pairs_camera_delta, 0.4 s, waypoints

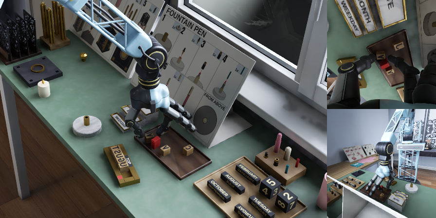R -41 65 1648, 0 78 62, 98 -12 15, 32, tips 0 -28 176, 30 125 156, 0 27 179, -30 125 156. Camera 1113, 4 -79 -62

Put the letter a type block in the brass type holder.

position x=+8 y=+6 z=+7 rotation rx=+0.1 ry=+0.0 rz=+0.0 grip=-1 thumb thumb_x=+0 thumb_y=+0 thumb_z=+0 index index_x=+0 index_y=+0 index_z=+0 middle middle_x=+0 middle_y=+0 middle_z=+0 ring ring_x=+0 ring_y=+0 ring_z=+0
